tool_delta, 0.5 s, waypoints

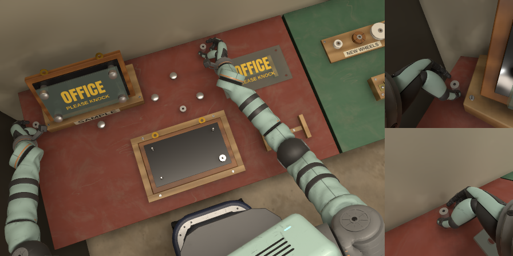R 60 1141 556, -67 62 42, 53 0 85, 23, tips 13 15 104, 13 64 106, 5 36 63. L -492 1136 276, 18 87 46, 93 0 -36, 24, tips 13 -14 104, 13 -64 105, 5 -36 62. Base. Camera 1163, 1 97 23, 100 -2 0

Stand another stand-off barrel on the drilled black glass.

R498499505501500499496t500503500i500497500m500501500 L498501508500501501489t500495500i501507500m500500500 B500500501
